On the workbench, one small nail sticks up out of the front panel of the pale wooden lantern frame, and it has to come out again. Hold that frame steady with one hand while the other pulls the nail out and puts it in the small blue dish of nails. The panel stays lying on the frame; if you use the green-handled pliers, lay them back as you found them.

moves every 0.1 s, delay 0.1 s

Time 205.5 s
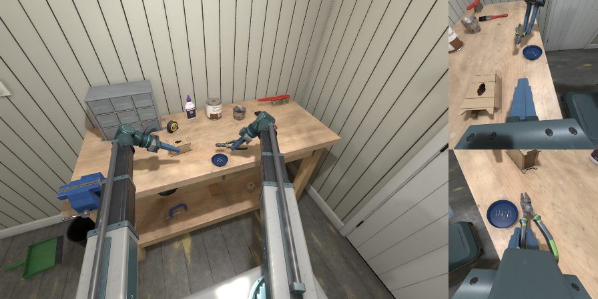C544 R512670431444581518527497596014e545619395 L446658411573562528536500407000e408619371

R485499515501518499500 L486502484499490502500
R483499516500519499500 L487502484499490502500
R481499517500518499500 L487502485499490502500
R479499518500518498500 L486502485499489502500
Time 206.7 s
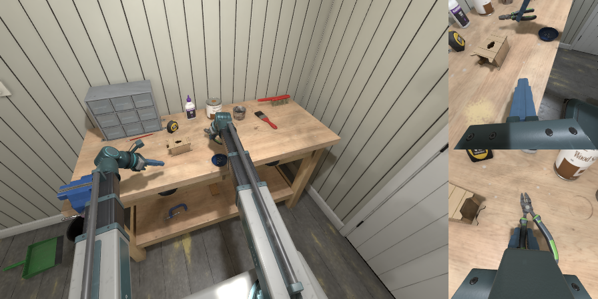C544 R484671455478584550588495548014e505619398 L429662394550569553573499432000e408619339

R471499519499519499500 L489502487498490502500
R471498519499518500500 L489502488498490502500
R470498520500518500500 L489502488498490502500
R469498520500518500500 L489502488498490501500
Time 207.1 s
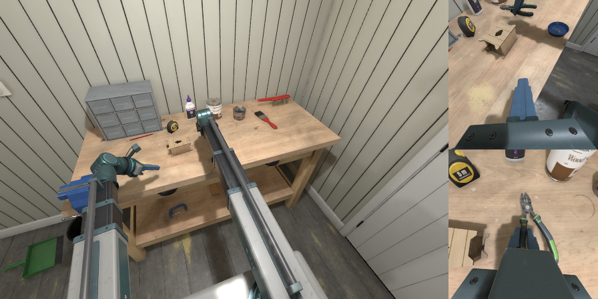C544 R472672464492584553597495522014e486619405 L425664389540572557583499444000e410619331

R468499519500517500500 L490502489498490501500
R474498515500514500500 L493501491498492501500
R482498510500510500500 L496501494499494501500
R492498504500505500500 L498499496
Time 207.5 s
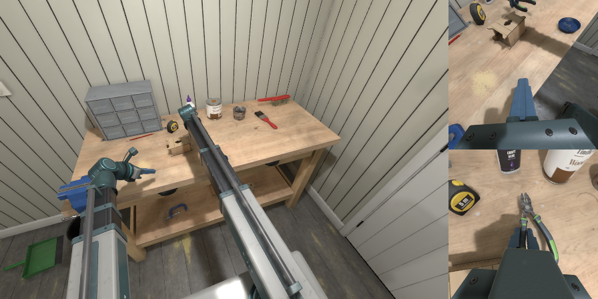C544 R459672472505584553600494500014e467619414 L421665385531574560589499455000e412619325

hold
hold
hold
hold
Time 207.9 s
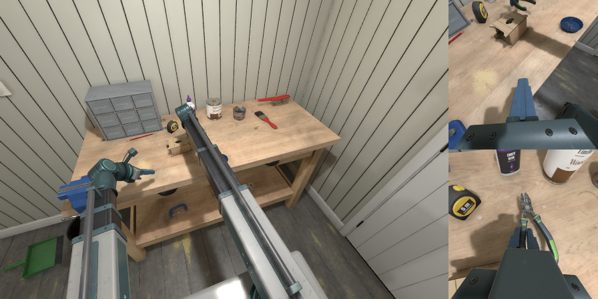C544 R458672472506585553600495497014e464619416 L420665384530574560590499456000e412619324

hold
L501499500
hold
hold
R500497499 L501499499500500500500
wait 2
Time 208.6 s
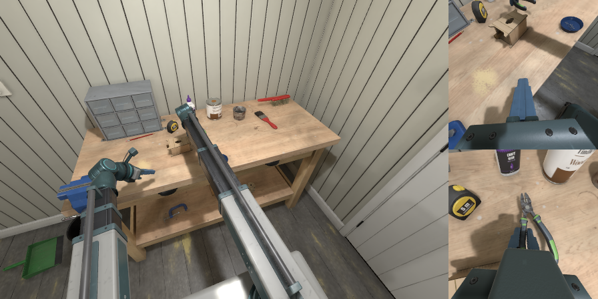C544 R458672472506585553600495497014e464619416 L421666385530574560590499456000e412619324

hold
R500498499
R500499499
L500500499
R501500499 L500501499
R501500499 L501501499
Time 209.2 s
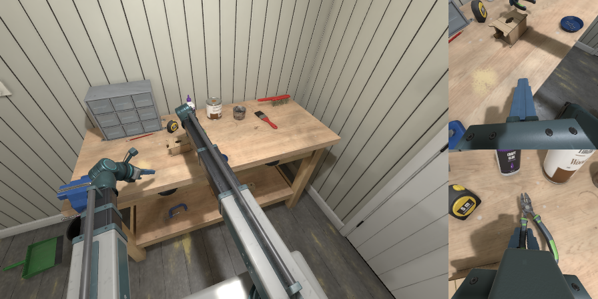C544 R458672472506585553600495497014e464619416 L420666385530574560590499456000e412619324

R501501499 L501502499
R500501499 L501502499
R500502499 L500503499
R500502499 L500502499
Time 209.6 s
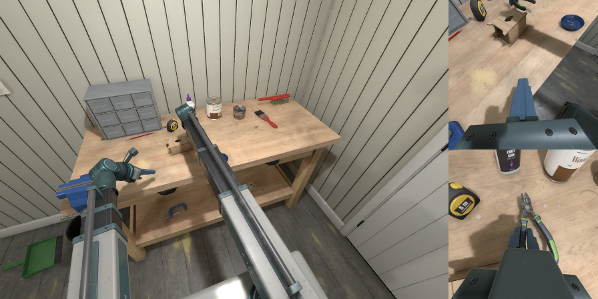C544 R458672472506585553600495497014e464619416 L421666385530574560590499456000e412619324

R501502499 L500503499
R501502499 L501503499
R501503499 L501504499
R500503499 L500504499
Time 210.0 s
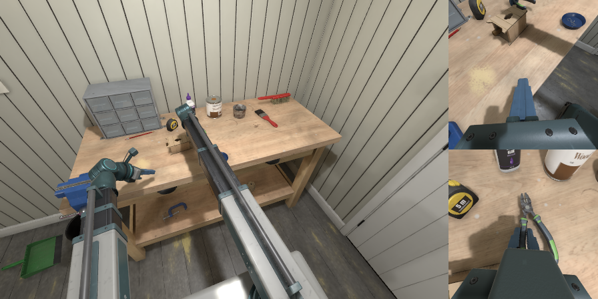C544 R458672472506585553600495497014e464618416 L421666385530574560590499456000e412618324

R500503499 L500504499
R500502499 L500503499
R501502499 L501503499
R501502499 L501503500
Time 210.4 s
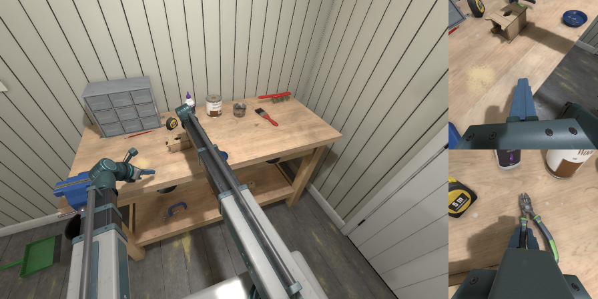C544 R458672472506585553600495497014e464619416 L421666384530574560590499456000e412619324

R500503499 L501503500
R500502499 L500503499
R500502499 L500503499
R501501499 L500502499
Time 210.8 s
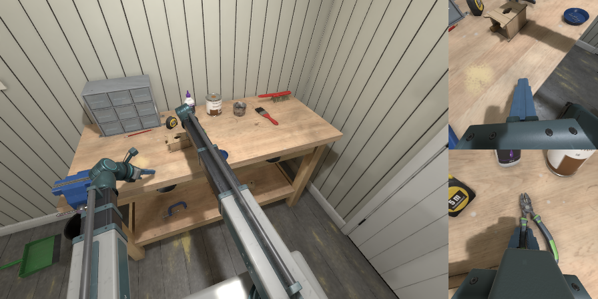C544 R458672472506585553600495497014e464619416 L421666385530574560590499456000e412619324

R501501499 L501502499
R500500499 L501501499
R500500499 L500501499
R500500499
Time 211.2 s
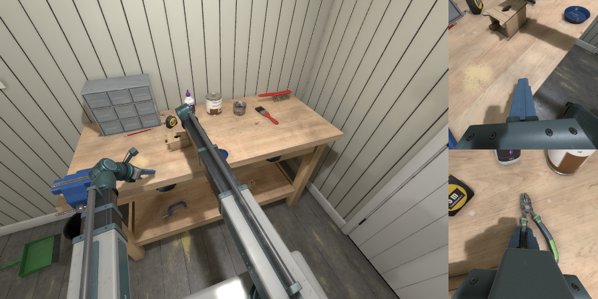C544 R458672472506585553600495497014e464619416 L421666385530574560590499456000e412619324

L500500499
L501499499
hold
hold
hold
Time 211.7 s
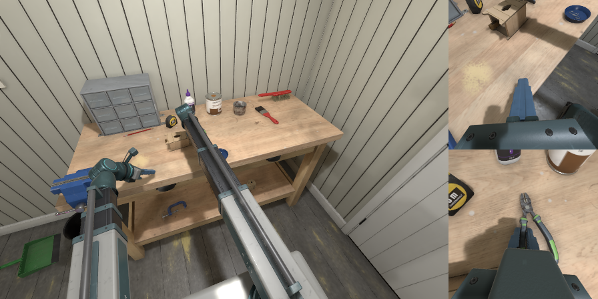C544 R458672472506584553600495497014e464619416 L421666385530574560590499456000e412619324

R502497500501499499500
R503496502501497499500
R504497504501496500500
R503497504500496500500
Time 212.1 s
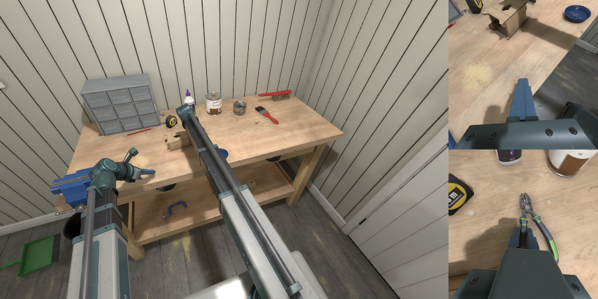C544 R459672473505584554600494500014e465619416 L421666385530574560590499456000e412619324

R503498503500496500500
R503499501499496500500
R503499500499496500500
R502498499500497500500
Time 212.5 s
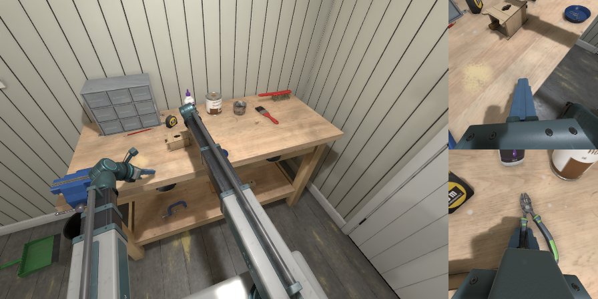C544 R460672474502585553600494506014e467619417 L421666385530574560590499456000e412619324

R502498499
R501499500500500500512
hold
hold
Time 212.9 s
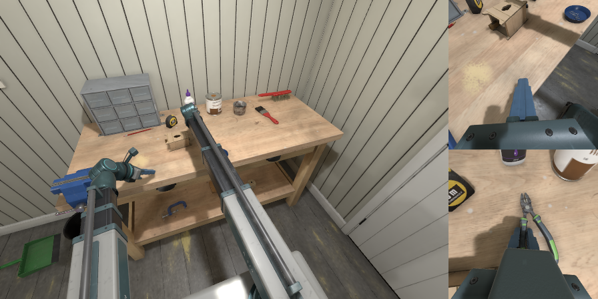C544 R460672475500585553600495508014e469619418 L421665385530574560590499456000e412619325

hold
hold
R499499499
hold
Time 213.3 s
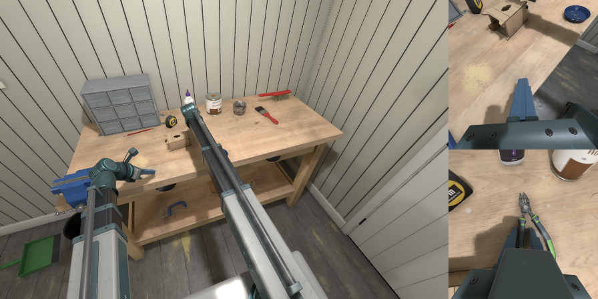C544 R461672475501585553600494507026e469619418 L421665385530574560590499456000e412619325

R498499499
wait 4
R498497499 L500497499
R497492499e499493501 L500492499e500493500
R499484499e499485501 L500484499e500485500
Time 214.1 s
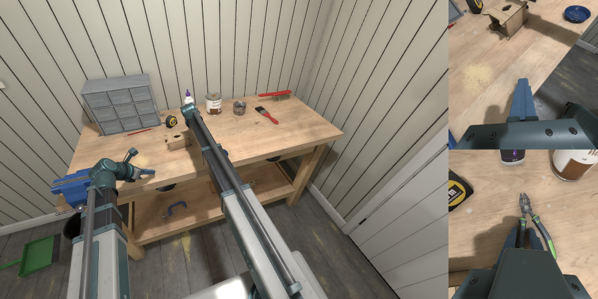C544 R460672474501585553600494508026e469619418 L421666385530574560590499456000e412619324

R500475499e500480499 L501476499e500480499
R501470499e500477497 L501470499e500477498
R500469499e500477497 L500469499e499477498
R500470499e500477498 L500471499e500477499
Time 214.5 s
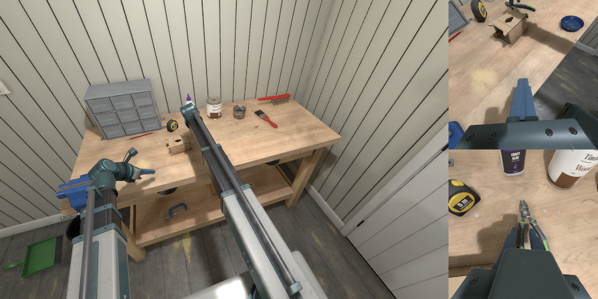C544 R460672474501584554600494507026e469620417 L421665385530573561590499456000e412620324

R500471500e500477500 L501473500e500477500
R501472500e500478500 L501473500e500478500
R501471499e500478500 L501472499e500478499
R501472499e500478500 L500472499e500478499
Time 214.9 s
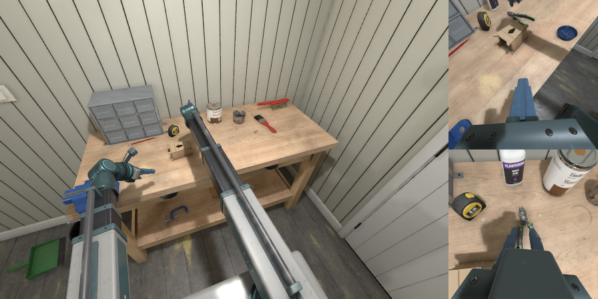C544 R460672475501584555600494507026e469620417 L421665385530573561590499456000e412620324

R500475499e500477502 L500476499e501477502
R500482499e500482505 L500484499e501482503
L501492499
hold
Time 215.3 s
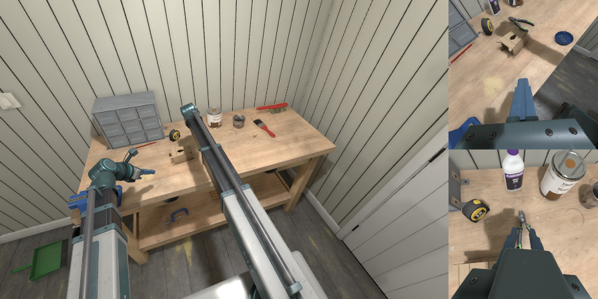C544 R460672474501585553600494508026e469619417 L421666385530574560590499456000e412619324

hold
hold
hold
R509496492502497500504 L499498497500498500510
R519494483503495501512 L498498495500496500518
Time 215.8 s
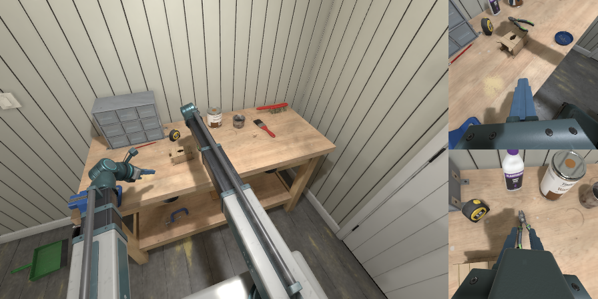C544 R460672474501585553600494508026e469619417 L421665385530574560590499456000e412619324

R529492474505493501500 L498498492500494500500
R533490470506491501519 L497498491500493500530
R536490469506490502500 L497498491500492500500
R537491468505490502508 L496499490500492501528
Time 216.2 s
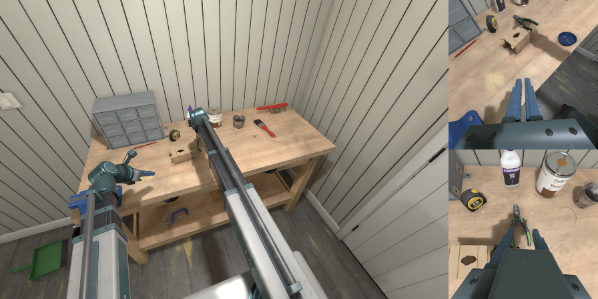C544 R470670465494581558598495517045e482619405 L419665382525574562593499463014e414619321

R537493469503491502500 L496499490500492501500
R536494468503491502508 L496498491500492500511
R536494468502490502500 L497498491500492500500
R537494468502490502507 L496499490500493500511
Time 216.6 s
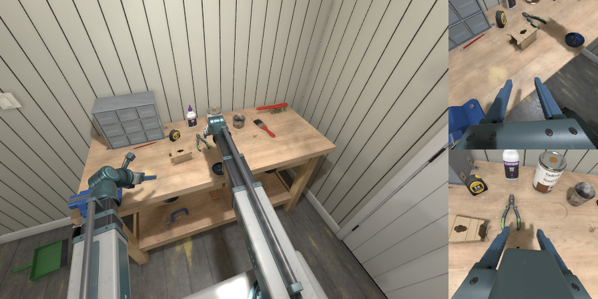C544 R486667452483577561595496530061e502619389 L418665379517574565597499475052e417619315

R537495468502490502500 L496499491500493500500
R537496467501490502508 L496499491500492500512
R537496468501490502500 L497498491500492500500
R536496469500491502504 L496498490500493500505
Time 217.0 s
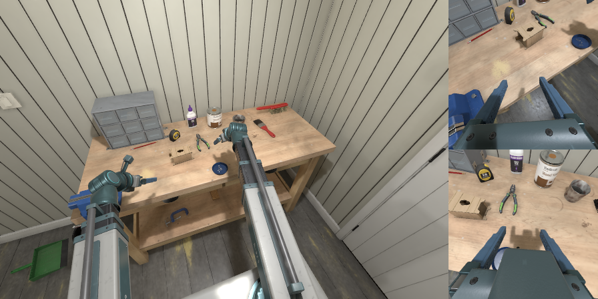C544 R501666438472575560590498544076e521619376 L416666375510574566599499486075e419619311

R528498474500493501500 L497499492500494500500
R519499482500494501500 L497499494500495500500
R510499491
hold
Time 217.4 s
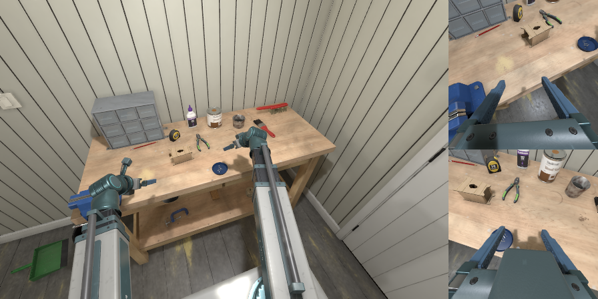C544 R513665428464574557584500554080e535619367 L414665372504574567600499495080e421619308

hold
hold
hold
hold
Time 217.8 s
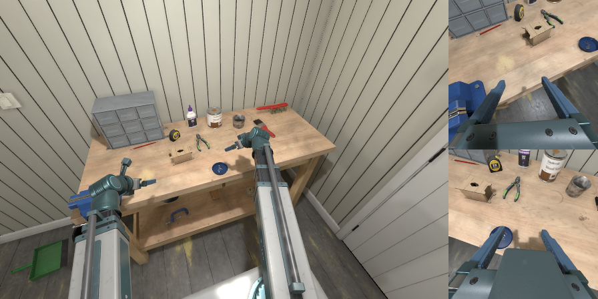C544 R514665427463574556584500555080e536619367 L414665372504574567600499495080e422619307

hold
hold
hold
hold
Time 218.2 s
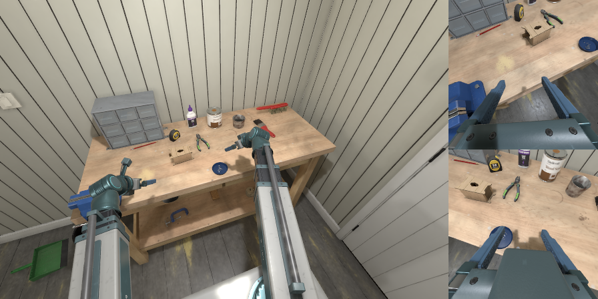C544 R514665427463574556584500555080e536619367 L414665372504574567600499495080e421619307

done
